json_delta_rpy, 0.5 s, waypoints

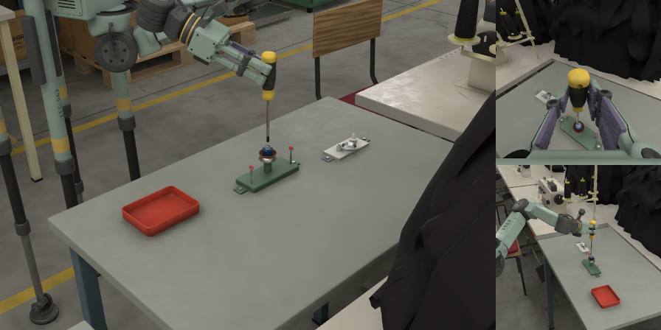R 719 -169 255, 88 17 -43, 19 -98 0, 32. Base. Camera 1233 -1251 725, -39 77 -50, 90 44 -2

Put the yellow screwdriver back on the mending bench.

{"arm": {"position": {"x": 26.0, "y": -48.2, "z": 9.8}, "rotation": {"roll": -5.1, "pitch": 22.1, "yaw": 15.6}, "grip": 0.00}, "base": {"forward": -0.1, "left": 0.2, "turn_left": 0.0}}
